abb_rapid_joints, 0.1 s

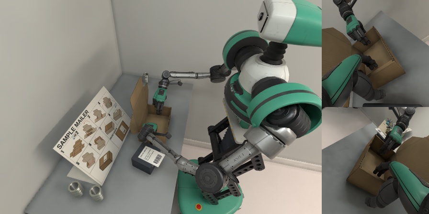R joints 1 34 -4 94 77 -77 -77, 391 -234 55, 8 13 -99, 20 97 14, 68, tips 15 5 124, 24 88 125, 6 88 125, -10 39 64, -22 40 59. L joints 41 24 -59 78 81 -61 -63, 426 -10 54, 2 -8 -100, 10 99 -8, 67, tips 15 -6 124, 24 -87 126, 7 -87 125, -10 -39 61, -22 -40 58. Torso joints 411. Base. Camera 370 601 878, 2 -72 -69, -100 -4 2
T_ROB_R: MoveAbsJ [1.4,33.9,-4.4,94.3,76.8,-76.7,-77.3], vmax, fine, tool0;
T_ROB_R: g_MoveTo 68.1;
T_ROB_R: Set_thumb [14.9,4.9,124.0];
T_ROB_R: Set_index [23.8,87.8,125.2];
T_ROB_R: Set_middle [6.4,88.2,125.5];
T_ROB_R: Set_ring [-10.0,38.7,64.0];
T_ROB_R: Set_little [-21.5,39.5,58.9];
T_ROB_L: MoveAbsJ [40.7,23.9,-59.4,78.2,81.3,-61.2,-63.1], vmax, fine, tool0;
T_ROB_L: g_MoveTo 66.7;
T_ROB_L: Set_thumb [15.1,-5.7,124.3];
T_ROB_L: Set_index [23.9,-87.5,125.6];
T_ROB_L: Set_middle [6.6,-87.3,125.4];
T_ROB_L: Set_ring [-9.5,-39.3,61.0];
T_ROB_L: Set_little [-21.9,-39.7,57.8];
Set_torso [411.0];
Set_base [0.0,0.0,0.0];

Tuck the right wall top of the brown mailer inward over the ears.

T_ROB_R: MoveAbsJ [4.7,32.7,-7.5,88.8,75.8,-78.0,-77.4], vmax, fine, tool0;
T_ROB_R: g_MoveTo 68.8;
T_ROB_R: Set_thumb [15.0,4.7,124.1];
T_ROB_R: Set_index [24.0,87.6,125.6];
T_ROB_R: Set_middle [6.3,88.4,125.5];
T_ROB_R: Set_ring [-11.1,43.7,78.9];
T_ROB_R: Set_little [-21.3,39.6,59.1];
T_ROB_L: MoveAbsJ [41.0,22.1,-59.7,73.9,82.3,-62.0,-65.0], vmax, fine, tool0;
T_ROB_L: g_MoveTo 67.7;
T_ROB_L: Set_thumb [15.2,-5.6,124.3];
T_ROB_L: Set_index [23.8,-88.1,125.6];
T_ROB_L: Set_middle [6.6,-87.9,125.4];
T_ROB_L: Set_ring [-10.6,-39.8,72.5];
T_ROB_L: Set_little [-21.6,-39.6,58.8];
Set_torso [409.7];
Set_base [0.1,0.1,0.0];
